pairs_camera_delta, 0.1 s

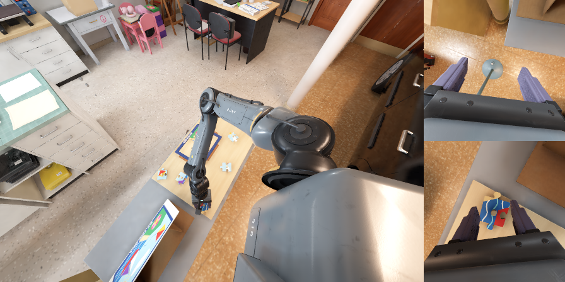R -47 349 772, 3 76 65, -99 9 -6, 58. L -204 721 394, -26 51 82, 52 -65 56, 94. Base. Head -73 61. Camera 903, 0 -48 -88

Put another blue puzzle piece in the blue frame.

R: position x=+4 y=+8 z=+12 rotation rx=+0.0 ry=+0.4 rz=-0.2 grip=-34 | L: position x=+0 y=+0 z=+0 | base forward=+0 left=+0 turn_left=+0.0
